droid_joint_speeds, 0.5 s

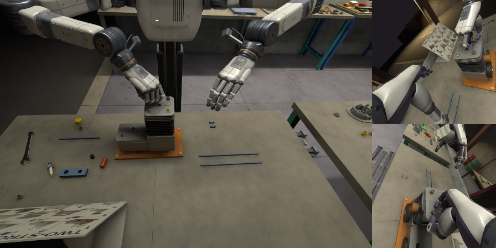R joints 83 49 -92 116 79 -49 6, 481 -83 216, 0 0 -100, 46 89 0, 10, tips 17 29 106, 18 65 108, 6 43 74, -10 40 66, -22 39 59. L joints 103 59 -110 114 81 -33 15, 545 153 273, 12 -13 -98, -69 70 -18, 96, tips 15 19 119, 21 -112 121, 4 -112 122, -12 -113 118, -28 -111 98. Torso joints 729. Base. Camera 992 -19 626, -69 10 -72, 9 99 5

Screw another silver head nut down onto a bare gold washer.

[-0.06, -0.09, 0.10, -0.28, 0.66, -0.19, -1.13, 0.90, 0.000, 0.000, 0.000, 0.000, 0.000, 0.000, 0.000, 0.000, 0.000, 0.000, 0.000, 0.000, 0.000, 0.000, 0.000, 0.00, 0.00, 0.00, 0.00, -0.01, 0.00, 0.01, 0.00, 0.000, 0.000, 0.000, 0.000, 0.000, 0.000, 0.000, 0.000, 0.000, 0.000, 0.000, 0.000, 0.000, 0.000, 0.000, 0.000, 0.000, 0.000, 0.000]
